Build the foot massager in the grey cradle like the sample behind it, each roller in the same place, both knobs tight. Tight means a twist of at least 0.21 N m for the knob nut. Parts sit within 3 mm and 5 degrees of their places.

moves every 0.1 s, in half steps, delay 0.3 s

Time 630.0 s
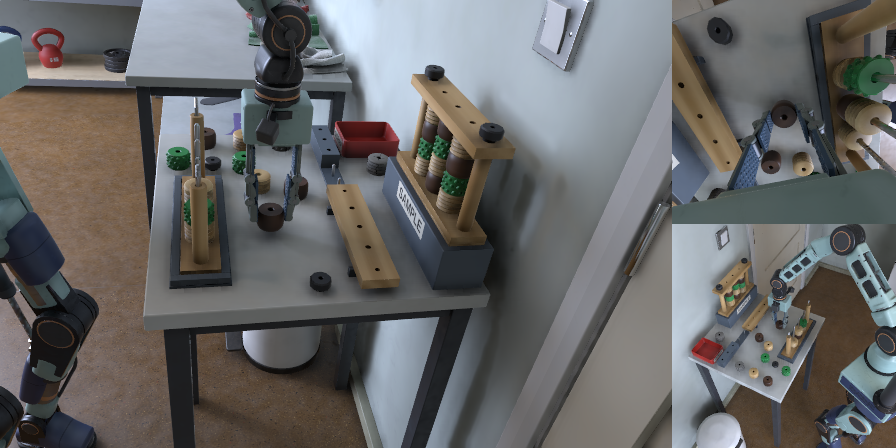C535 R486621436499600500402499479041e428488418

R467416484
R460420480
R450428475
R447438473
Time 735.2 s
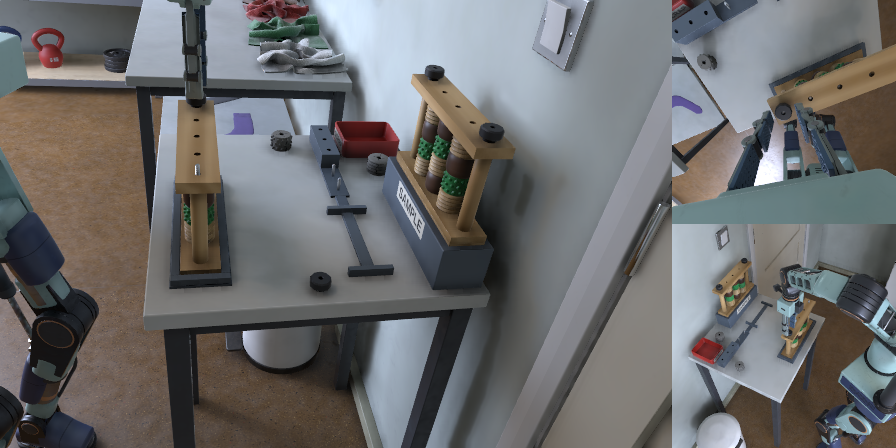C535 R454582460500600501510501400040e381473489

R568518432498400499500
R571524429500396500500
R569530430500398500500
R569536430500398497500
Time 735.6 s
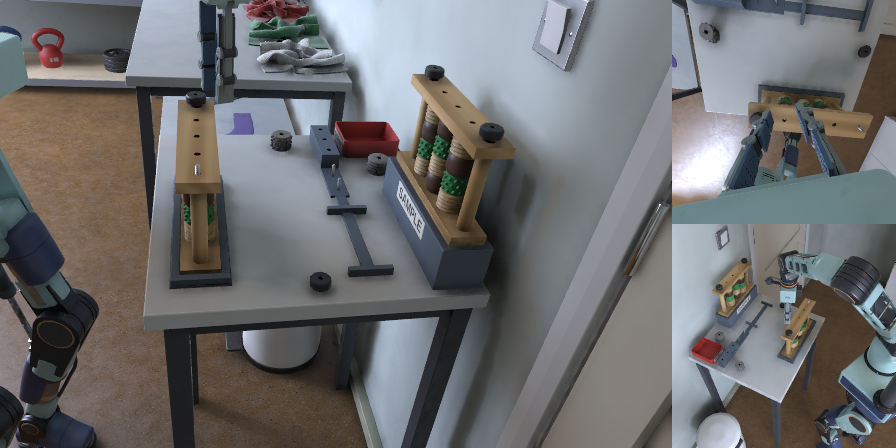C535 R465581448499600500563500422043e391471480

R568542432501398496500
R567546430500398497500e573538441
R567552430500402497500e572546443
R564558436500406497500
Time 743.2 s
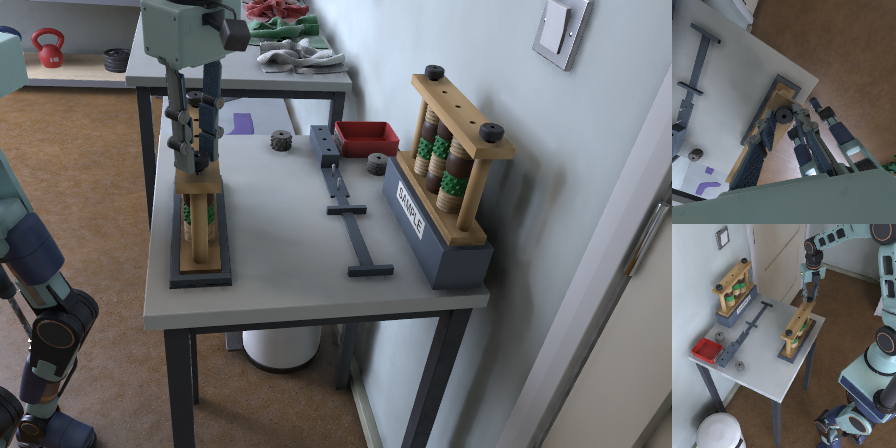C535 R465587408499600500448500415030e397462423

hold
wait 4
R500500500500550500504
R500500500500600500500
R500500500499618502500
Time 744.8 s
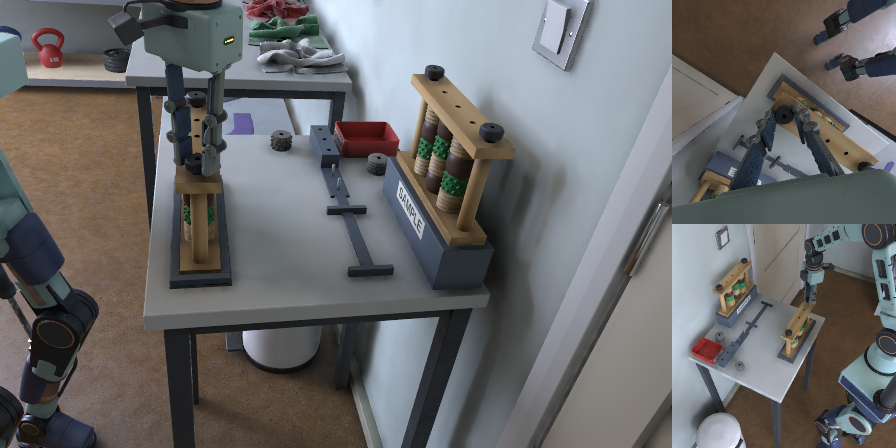C535 R465587408499600500416499554030e400463430

R500502500500620500500
R500502500500620500500
R500502500499620502500e510506532
R501502498499618502500
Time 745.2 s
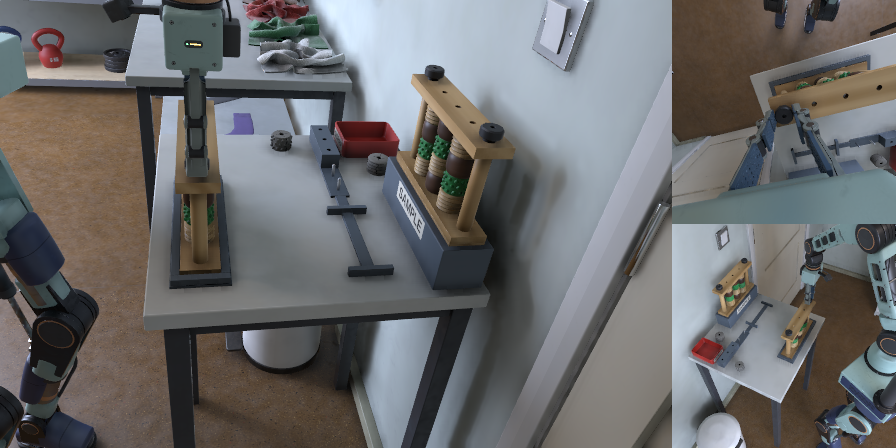C535 R464587408499600500489500599030e401463435

R501502498499620502500
R500502500499620502500
R500502500497620500500e513512538
R500502500497620500500
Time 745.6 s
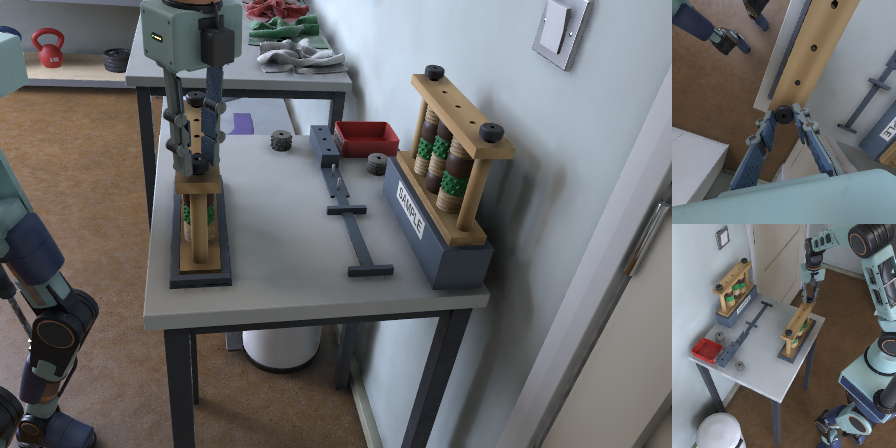C535 R464588408499600501571501570031e403465441

R500502500499620502500
R500502500499620502500
R500502500499620502500e518522545
R500502500499620502500
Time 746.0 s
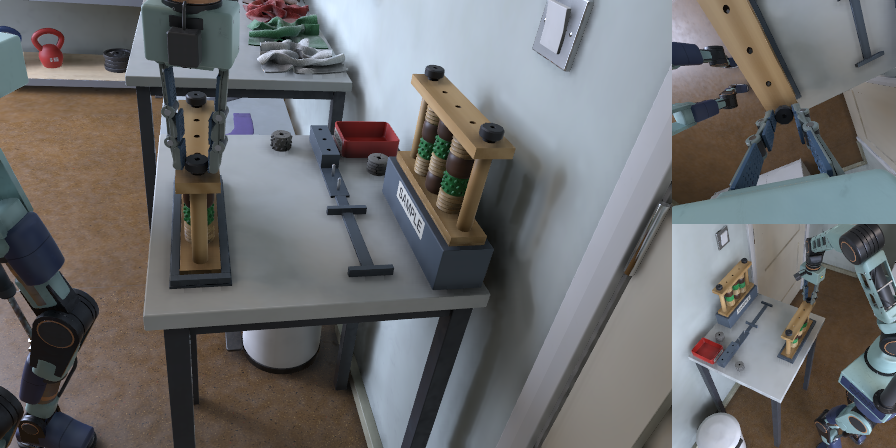C535 R464588408499600500599501488031e406467448

R500502500499618502500
R500502500499620502500
R500502500499620502500e522536546
R500502500500620503500
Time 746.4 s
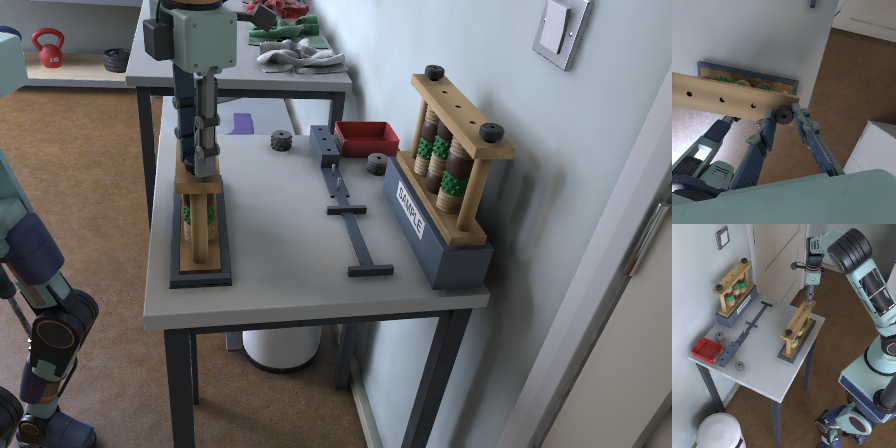C535 R465588408499600500553501415030e409471457

R500502500499610502500
R500502500499568502500
R500502500500526500500
hold
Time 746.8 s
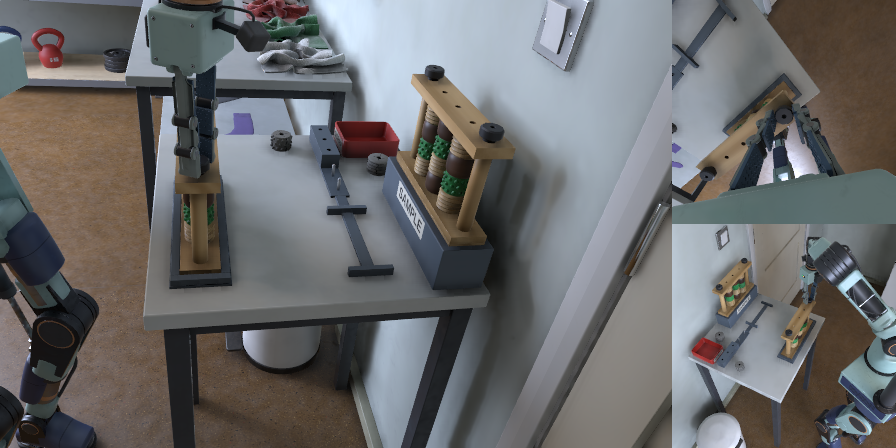C535 R465588408499600501467500405031e413478466

hold
R500502500500502500510
R499502502500502500508
hold
hold
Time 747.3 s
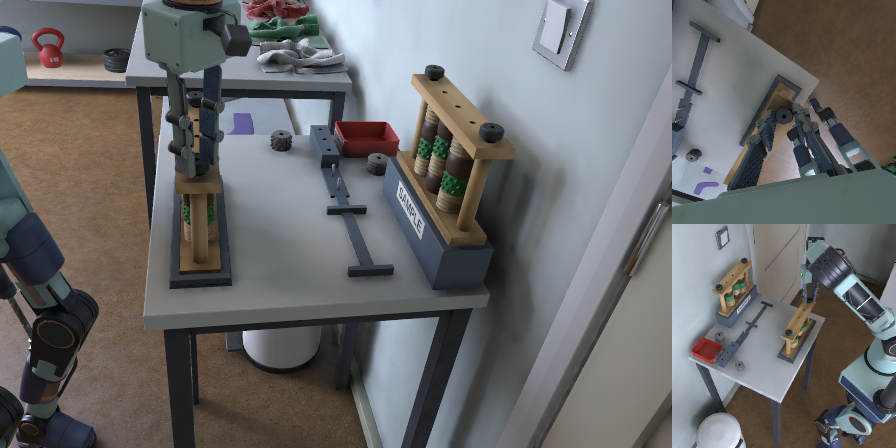C535 R465588408499600500448500414030e415480469

R501500498500474500500
R501500498500428500500
R498500499500398500500e485472467
R500498500501390498500
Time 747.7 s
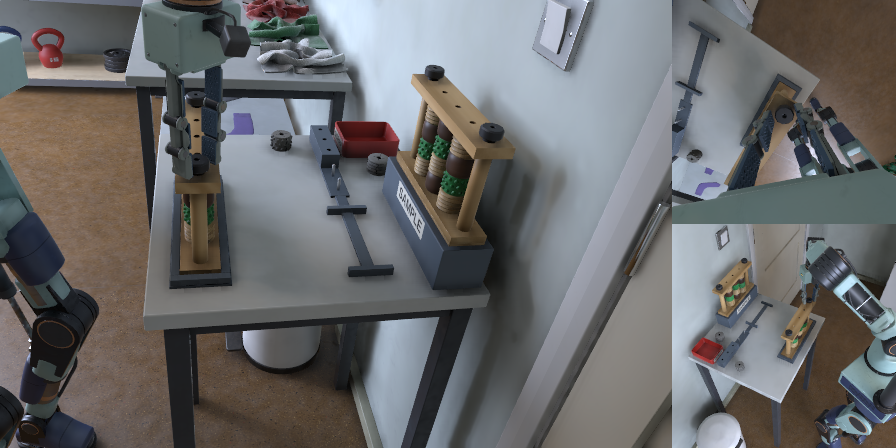C535 R464588408499600500448500415039e414480469

R500500500501388498500
R500500500500388500500
R500500500500386500500
R500498500501386498500
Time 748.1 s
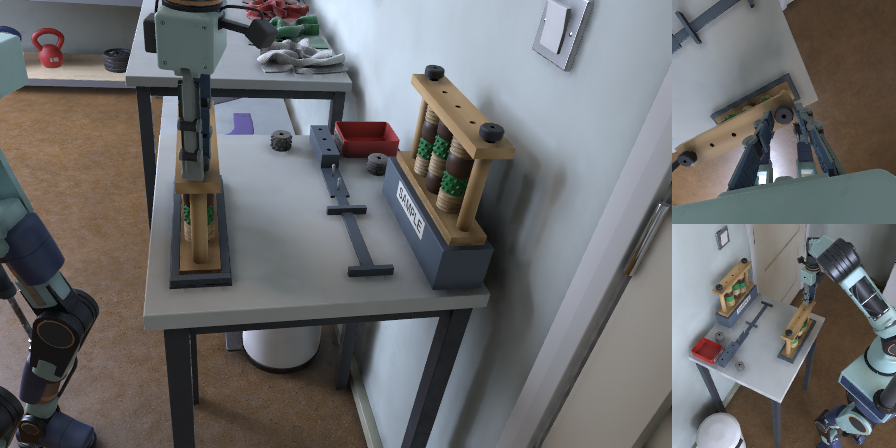C535 R465588408499600500511500401039e412475463

R500498500501388498500
R500500500500390500500e488486470
R500500500500388500500
R500500500500388500500
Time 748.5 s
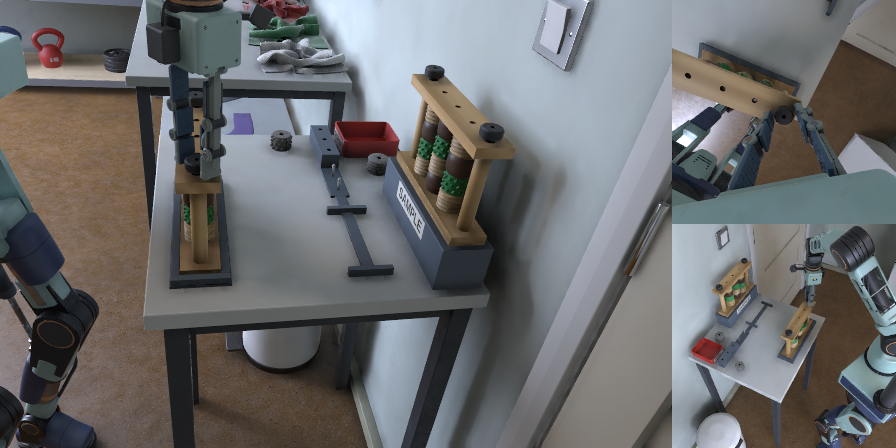C535 R465588408499600500582501443039e408469453

R500500500500388500500
R500500500500388500500
R500500500502388501500
R498500499502388501500
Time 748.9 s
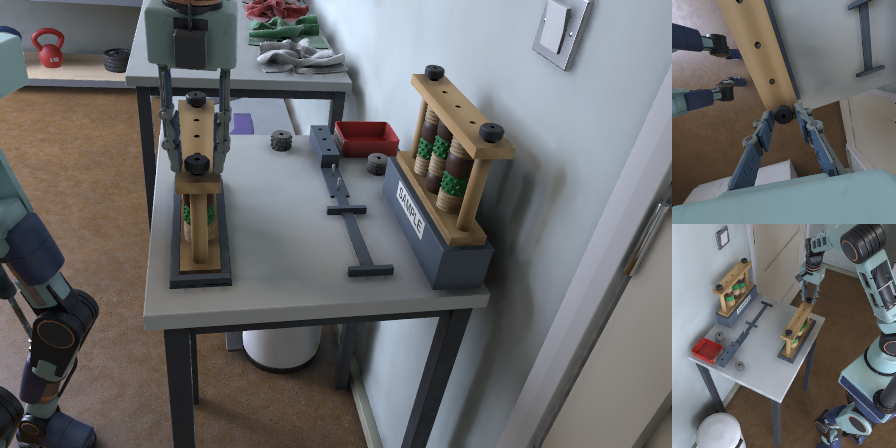C535 R465588408499600500597501523039e405466446

R500500500501388498500e492494478
R500500500501386498500
R499500502500388500500
R500500500500388500500
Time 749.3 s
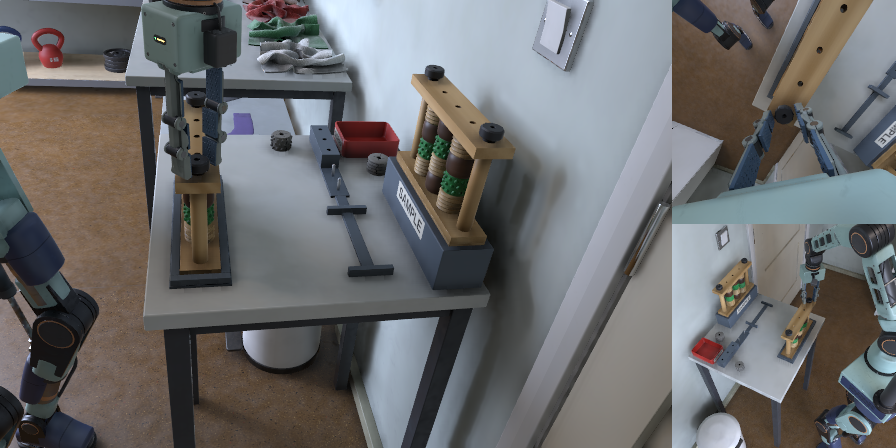C535 R464588408499600500548501588039e403464439

R500500500500390500500
R500500500500388500500
R500500500502388501500
R500500500502388501500
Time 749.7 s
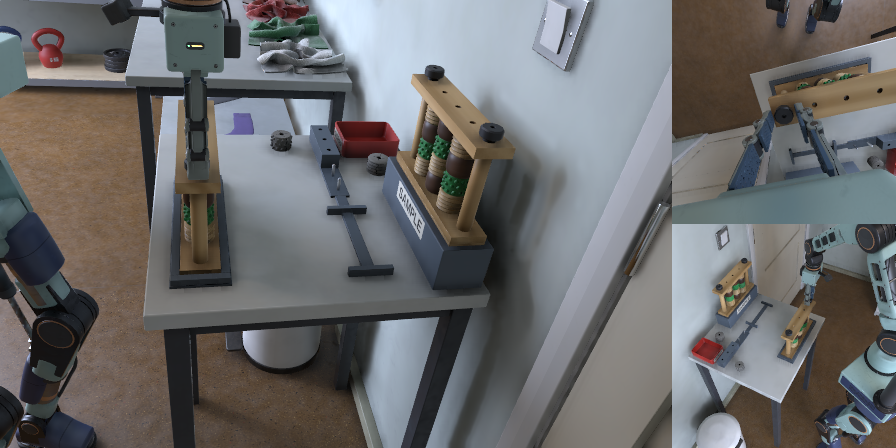C535 R464588408499600500465500594039e401463434

R500500500501388498500
R500500500501388498500
R500500500500388500500e496500486
R500500500500388500500
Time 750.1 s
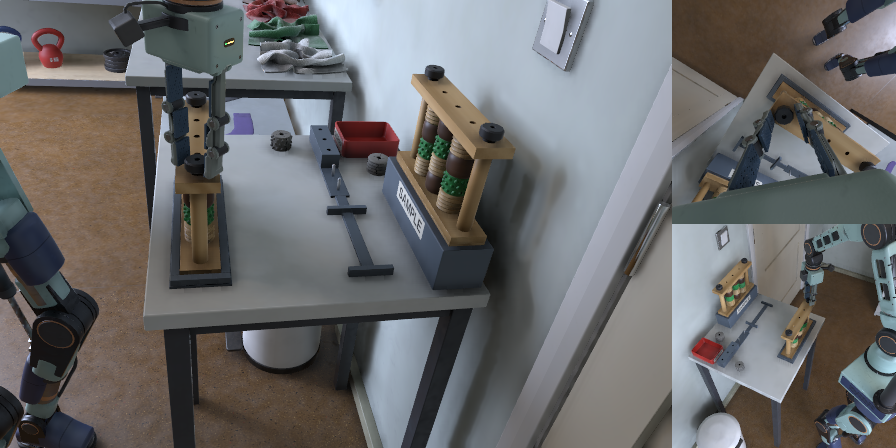C535 R464588408498600500407498536039e400463429

R500500500500388500500
R498500499500388500500
R500500500501414498500
R500500500501458498500
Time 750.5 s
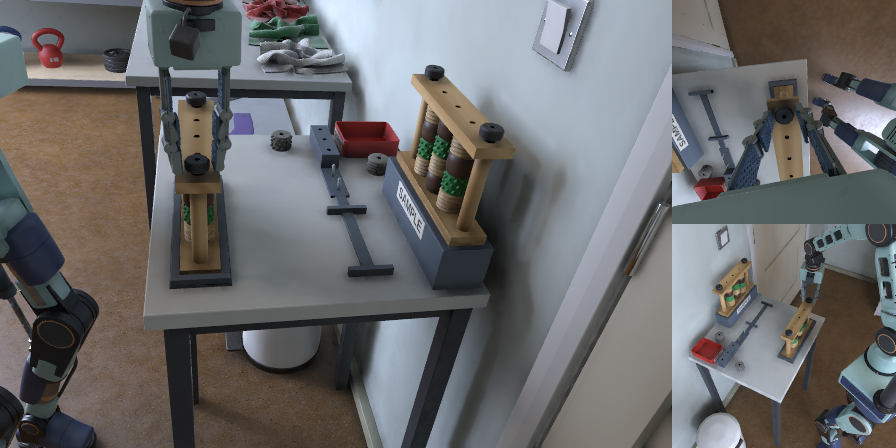C535 R465588408499600500411499454039e399463425

hold
hold
R500500500500502500485
hold
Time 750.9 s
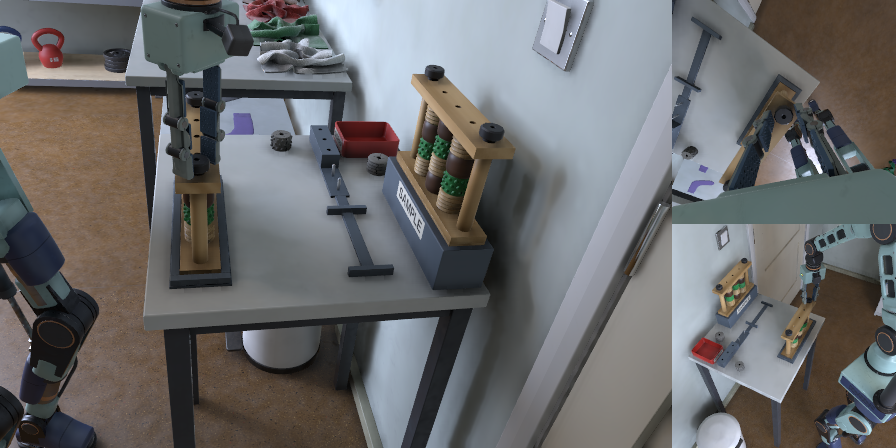C535 R465588408500600500453500412039e397463421

hold
hold
hold
hold
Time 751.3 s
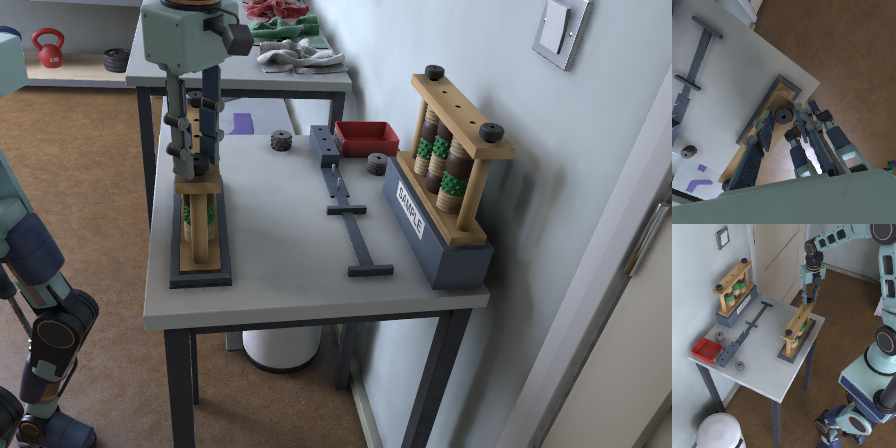C535 R464588408500600500453500412033e397463421

R500500500500508500500
R500500500499548502504
R500500500499592502500
R500500500500612500500
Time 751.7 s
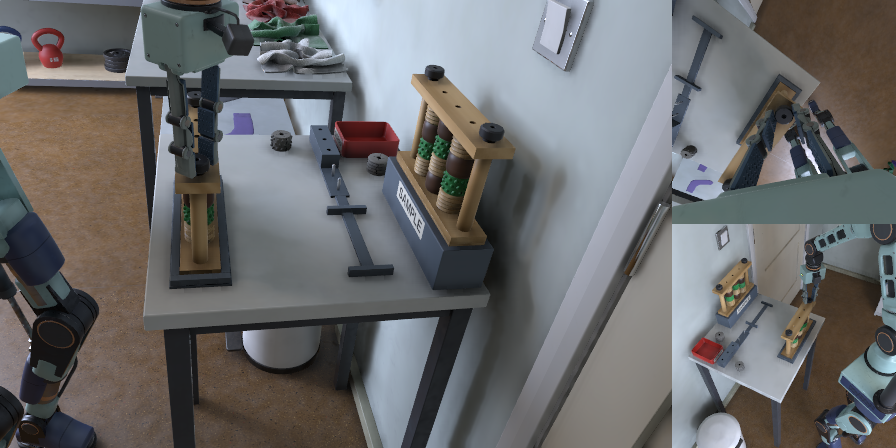C535 R465588408500600500453500412031e397463422

R500500500500616500500
R500500500499616502500
R500500500499616502500e511502527
R500500500500618500500
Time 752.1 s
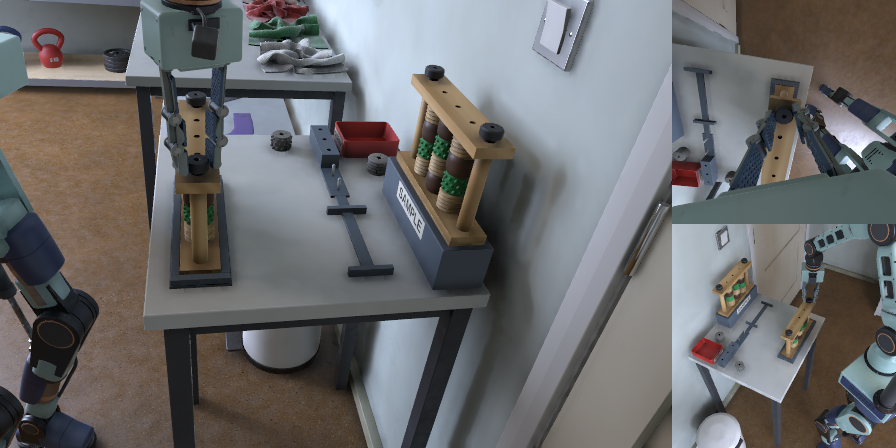C535 R465588408499600500413500450031e398463424

R500500500500616500500
R500502500500614503500
R500502500500618503500
R500502500500618500500
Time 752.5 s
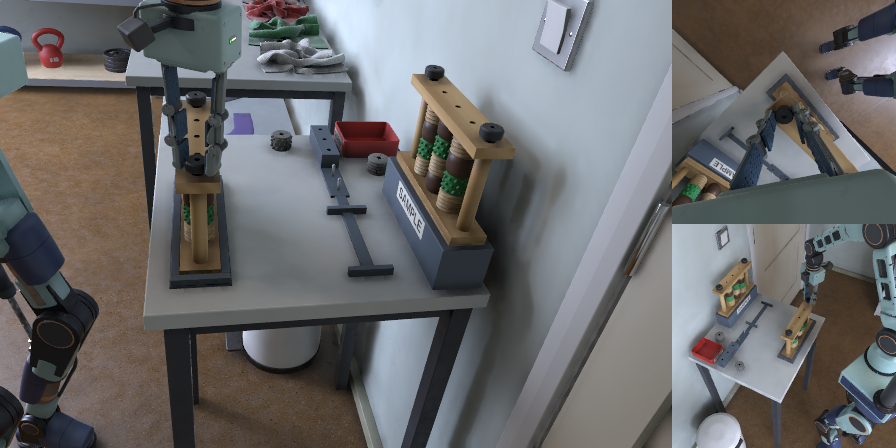C535 R464588408500600500407499536031e400463429

R500502500500614500500e510504529
R500502500500614500500
R500502500499618502500
R500502500500616500500
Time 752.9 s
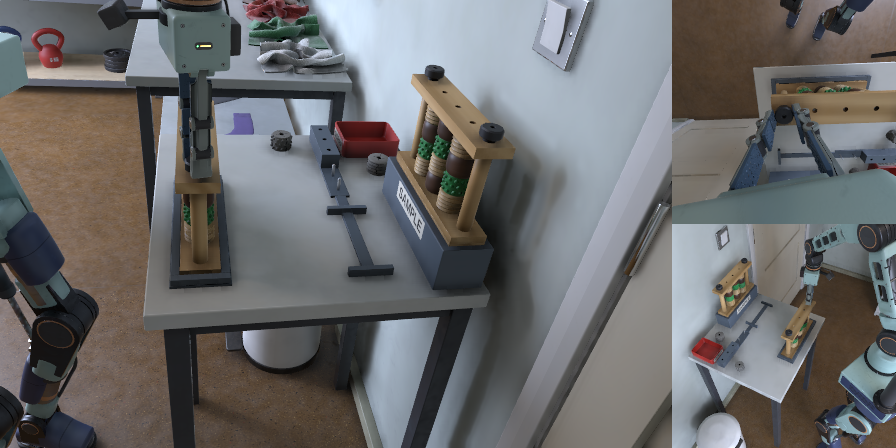C535 R464588408499600500467500594031e401463434

R500502500500616500500
R500502500500616500500
R500502500499618502500e512512536
R500502500499616502500
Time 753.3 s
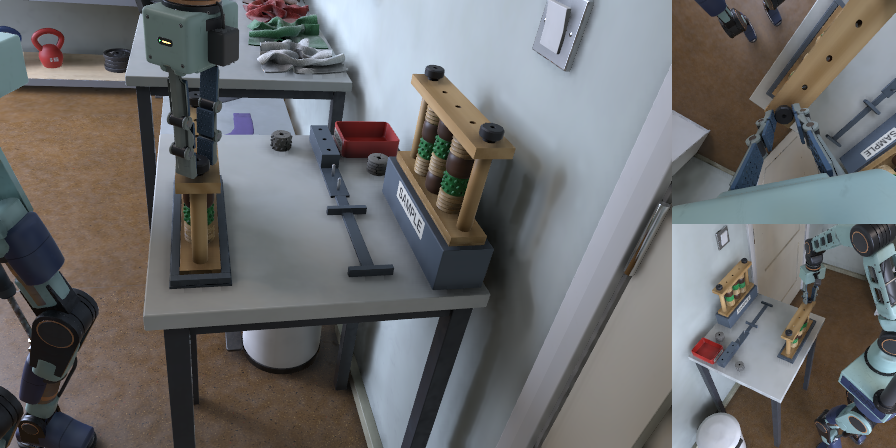C535 R464588408499600500551500586031e403464440

R500502500500614500500
R500502500500616500500
R500502500499618502500e519520544
R500502500499614502500
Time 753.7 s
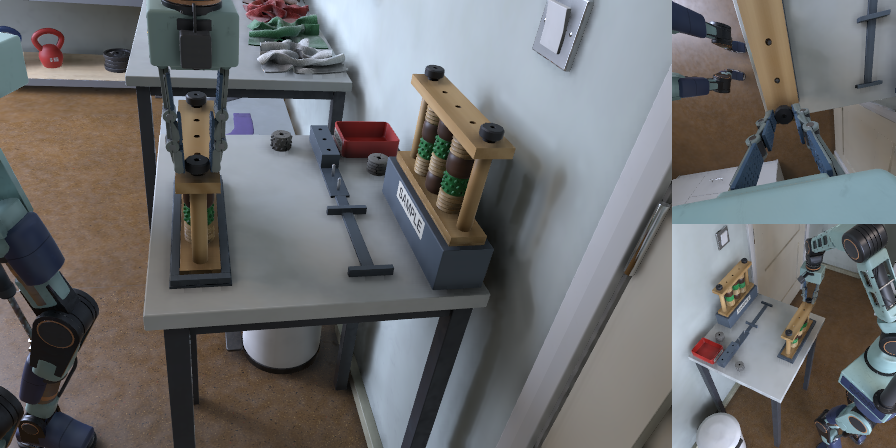C535 R464588408499600500599501516031e405466447

R500502500499614502500
R500502500500614503500
R500502500502616501500
R500502500499614502500e520536545
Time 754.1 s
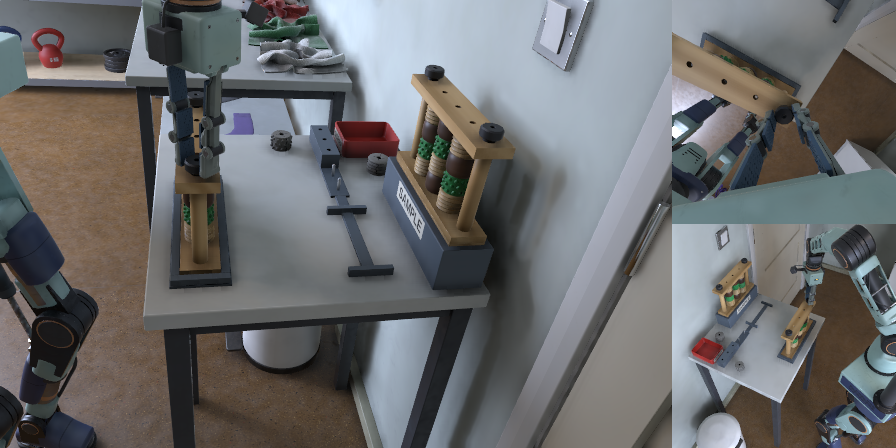C535 R464588408500600500576500435031e408470455

R500502500499618502500
R500502500499618502500
R500502500500608500500
R500502500500568500500
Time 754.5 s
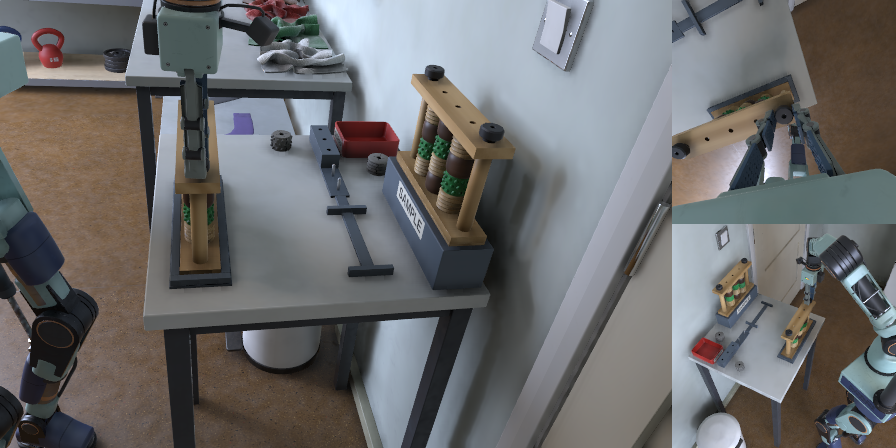C535 R464588408499600500500500400031e412476464

hold
R500502500500504500500
hold
hold
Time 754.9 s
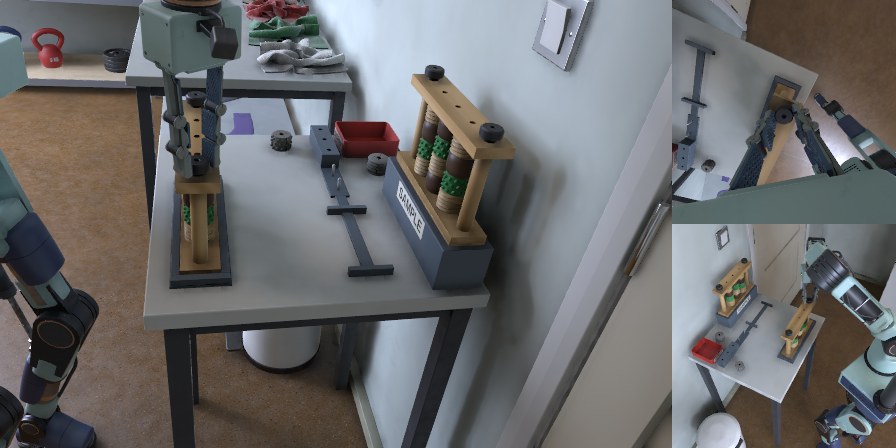C535 R464588408499600500433500425031e415482471

R500502500500500500510
R500502500500500500508
hold
hold
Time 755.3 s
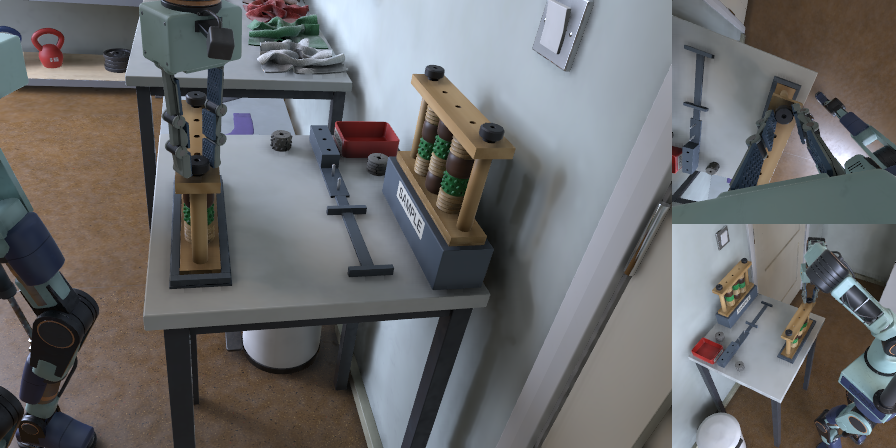C535 R464588408499600500432500427031e415482471

R500500500500492500500
R500500500500450500500
R500500500500408500500e489474473
R500500500500388500500
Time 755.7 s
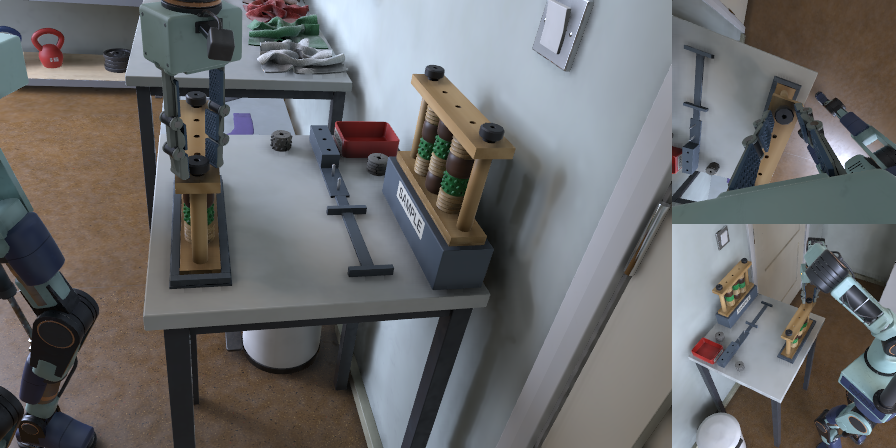C535 R465588408499600500432500427039e415482471

R500500500500384500500
R500498500500386500500
R500498500500384500500
R500500500501384498500
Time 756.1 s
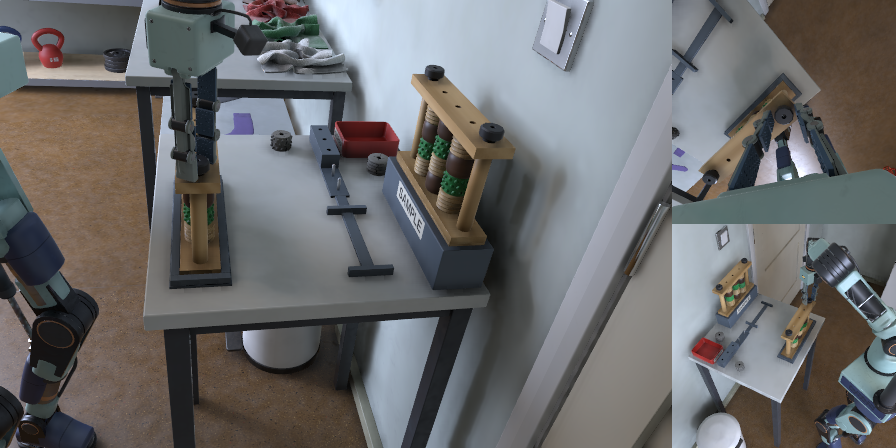C535 R464588408499600500483500401039e413477466

R500500500501384498500
R498500499500386500500
R500500500500386500500e490486468
R500500500500384500500
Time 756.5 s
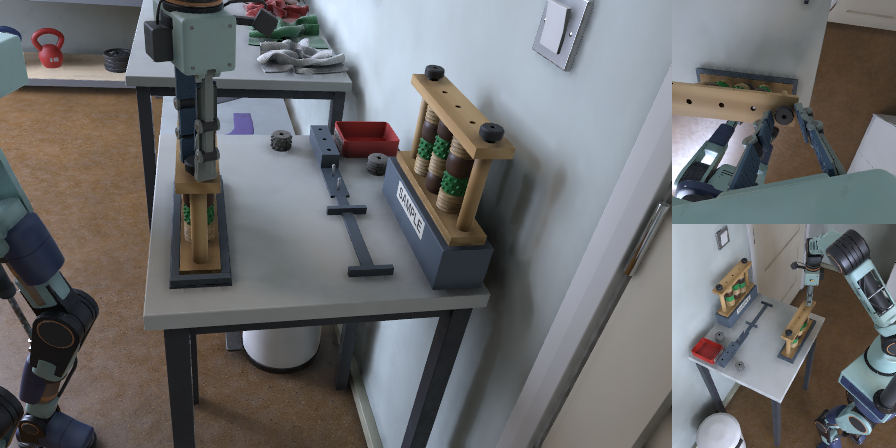C535 R465588408499600500565501424039e409471456

R500498500500386500500
R500500500502386501500
R500500500503384500500
R500500500501384498500
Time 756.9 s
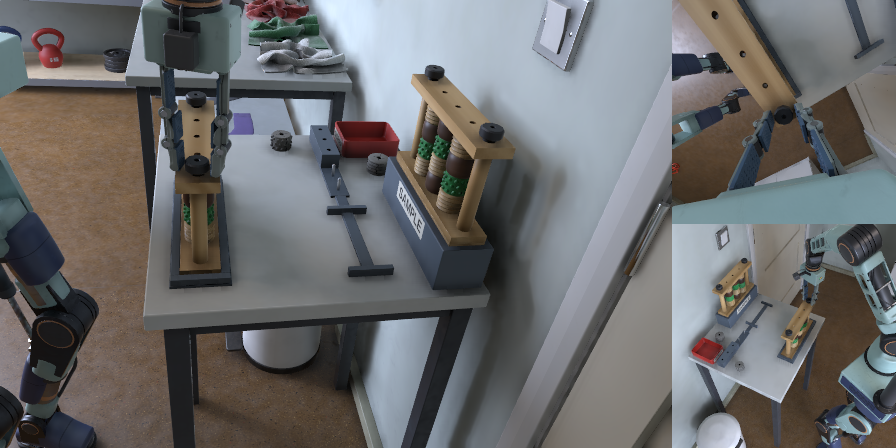C535 R465588408499600500600501501039e406467448

R500498500500386500500
R500500500500386500500
R500500500500386500500e494496479
R498500499500384500500
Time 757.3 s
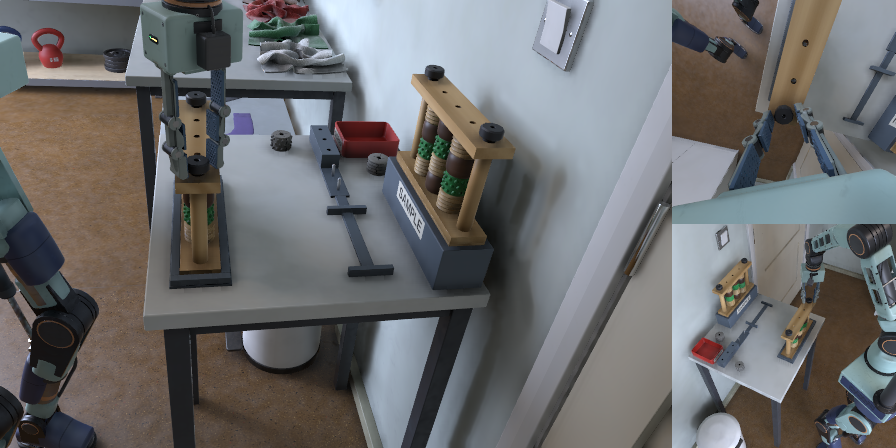C535 R465588408499600501564500577039e403465441

R499500502500382500500
R500500500500384500500
R500500500502384501500
R500500500503386500500
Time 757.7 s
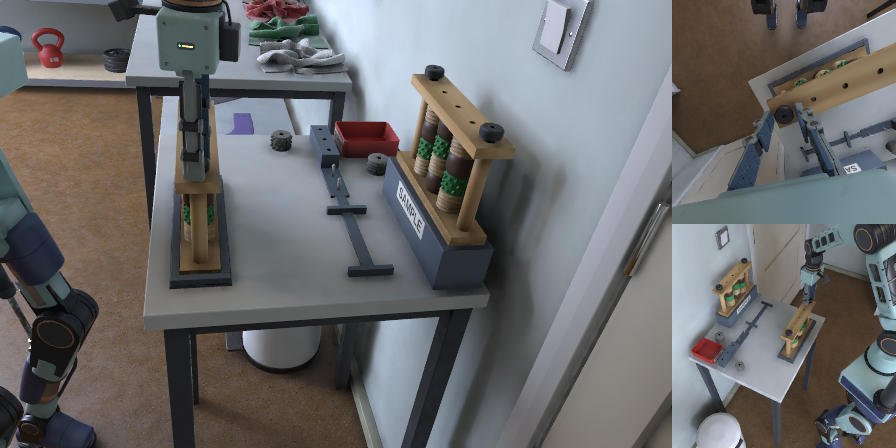C535 R464588408499600500484500599039e402464436

R500500500501384498500
R500500500500384500500
R500500500500384500500
R501500498500384500500e495500483
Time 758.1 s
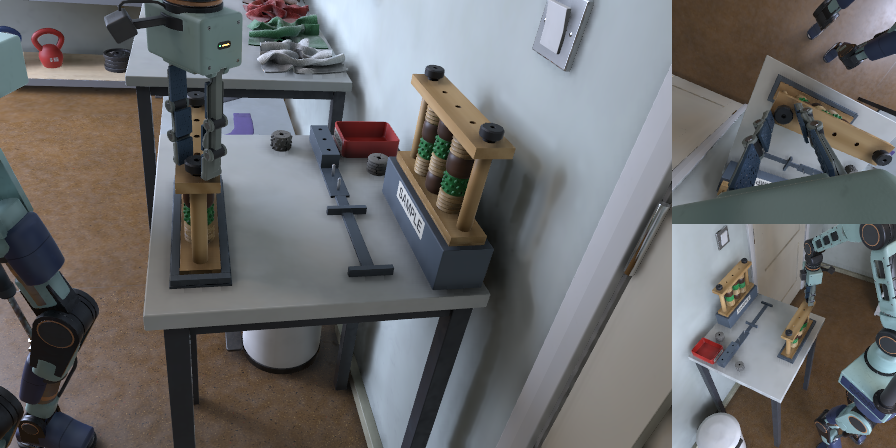C535 R465588408499600501414499551039e400463430

R498500499501384498500
R499500502501386498500
R500500500500394500500
R500500500500434500500
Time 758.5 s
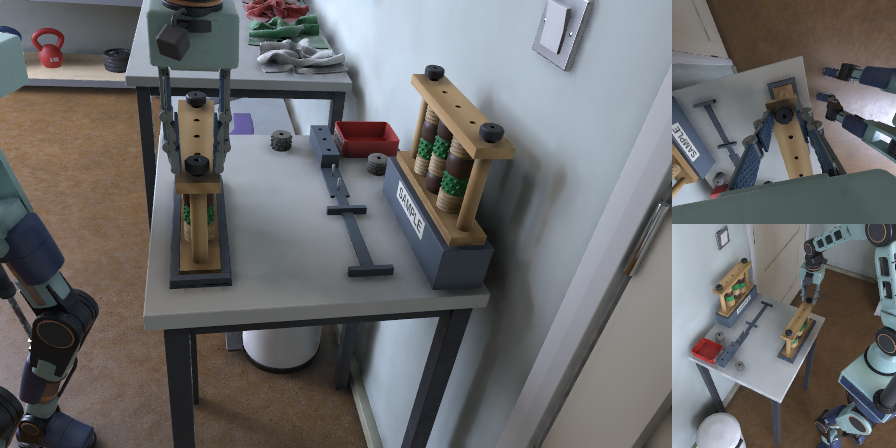C535 R465588408499600500406499466039e399463425

R500500500500476500500
hold
hold
R500500500500502500485
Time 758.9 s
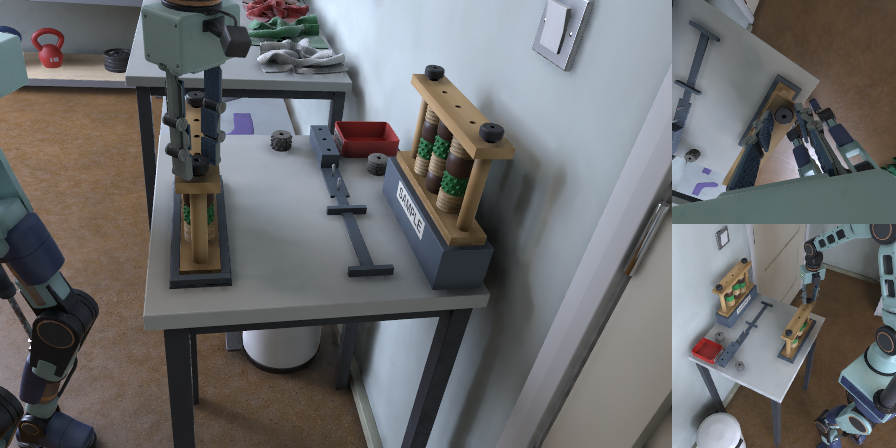C535 R464588408499600500451500413039e398463421

hold
hold
hold
R500500500500508500500
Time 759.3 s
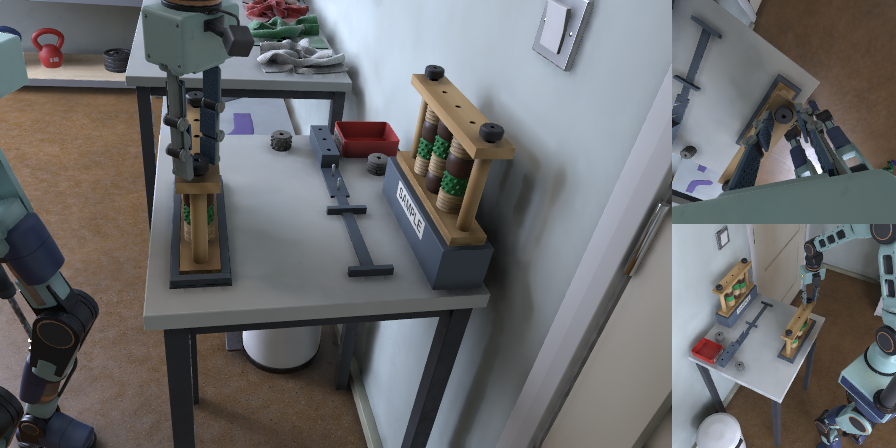C535 R464588408499600500453500412037e398463421

R500500500500548500500
R500500500500592500500
R500500500500612500500
R500500500500614500500e509500528
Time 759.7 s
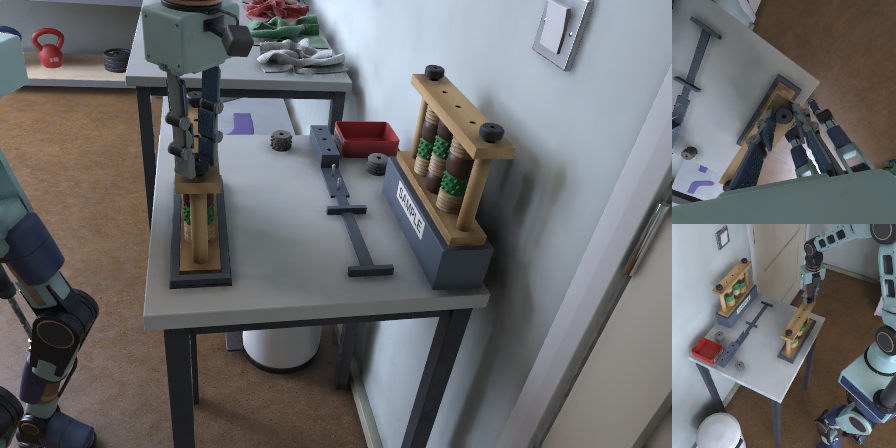C535 R464588408499600500451500413031e398463421

R500500500500616500500
R500500500499614502500
R500500500499614502500
R500500500500616500500
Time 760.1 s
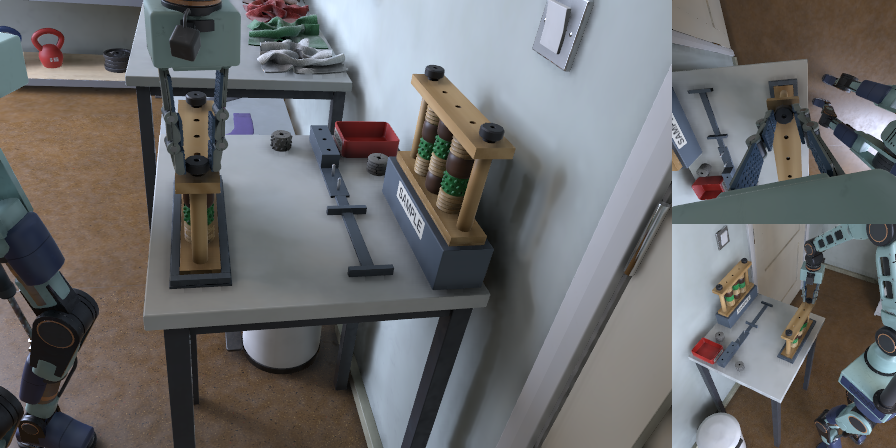C535 R464588408499600500404499472031e399463426

R500502500500616500500
R500502500499616502500
R500502500499616502500
R500502500500616500500e510506529
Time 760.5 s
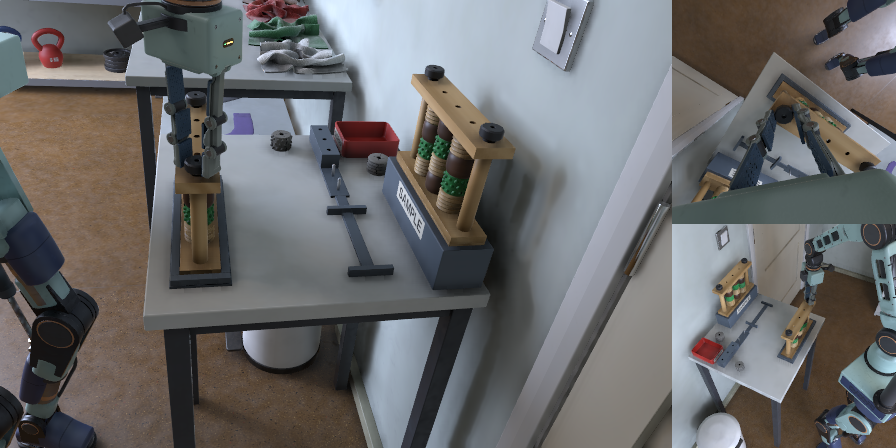C535 R464588408499600500416499555031e400463430

R500502500500618500500
R500502500500614500500
R500502500500616500500
R500502500500616500500
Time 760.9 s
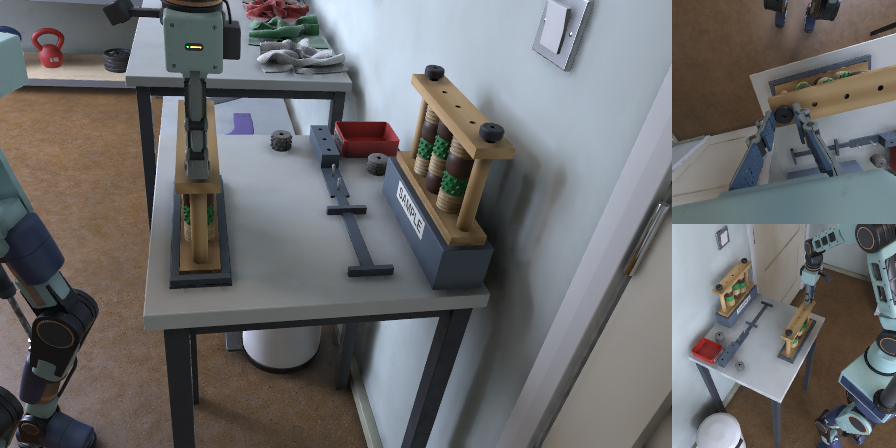C535 R465588408499600500489500599031e402464436

R500502500500616500500
R500502500499616502500e514512534
R500502500499616502500
R500502500499618502500
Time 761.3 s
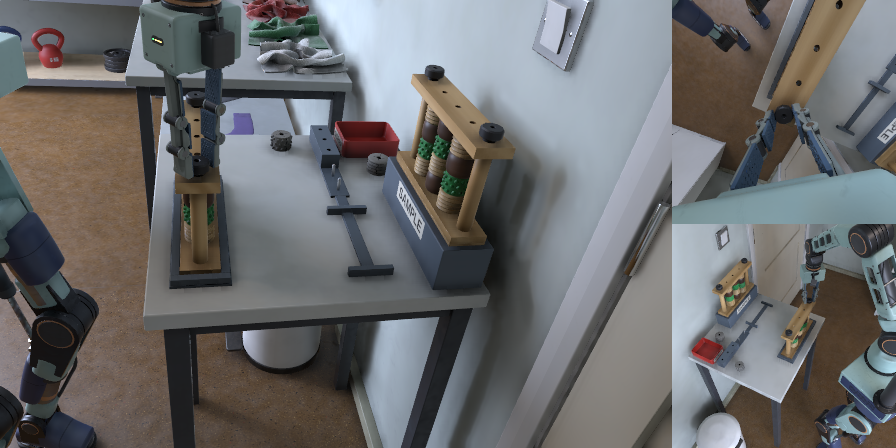C535 R464588408499600500569500573031e404465441

R500502500500616500500e517518539
R500502500500616500500
R500502500499614502500
R500502500500614503500
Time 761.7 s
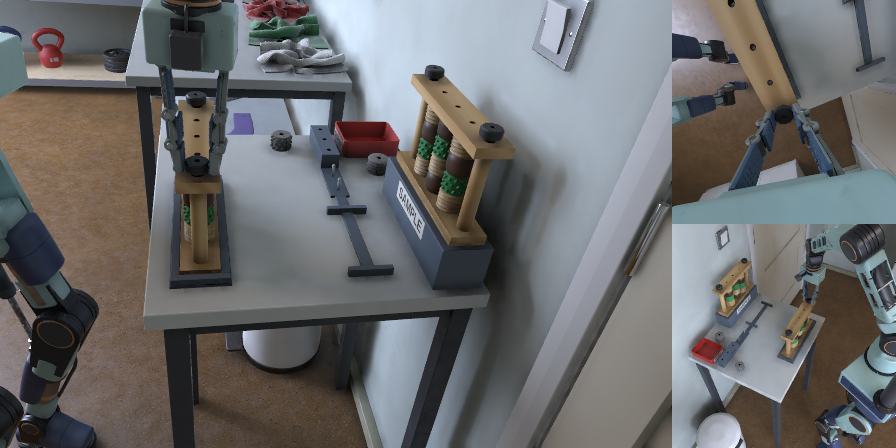C535 R464588408499600500600501494031e406467448

R502502501500614503500
R502502501499616502500
R500502500499618502500
R500502500500616500500e519536546
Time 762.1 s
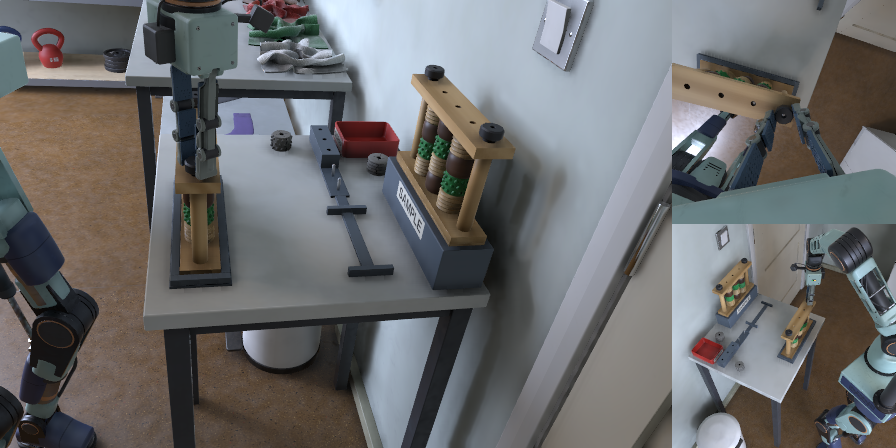C535 R464588408499600500560501420031e409471457

R500502500500616500500
R502502501499608502500
R502502501499568502500
hold
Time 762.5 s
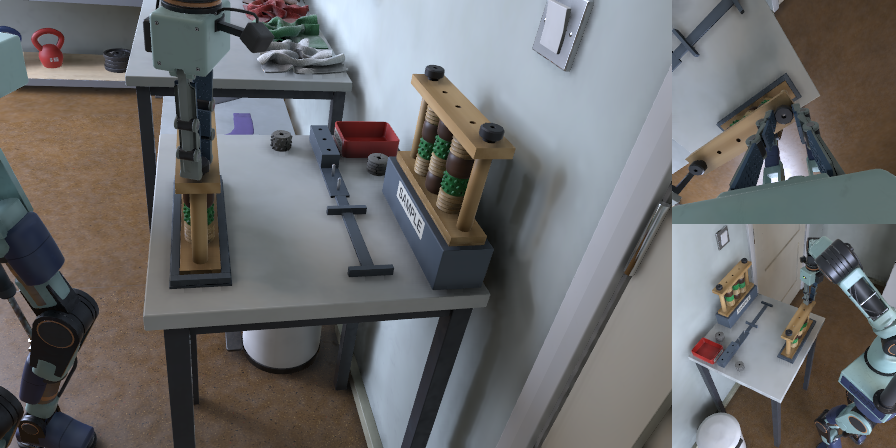C535 R464588408499600501477501403031e413478466

R500502500500504500500
hold
R500502500499500502510
R500502500499498502508
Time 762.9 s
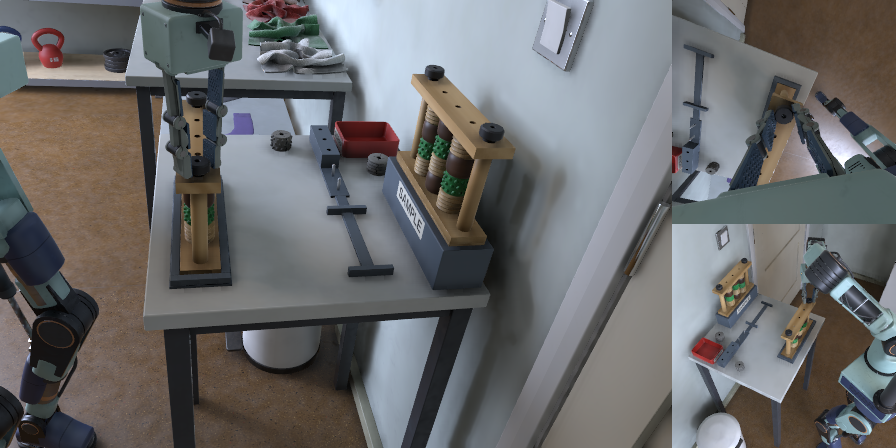C535 R465588408499600501432500427031e416483471

hold
hold
R500500500500492500500
R500500500500452500500
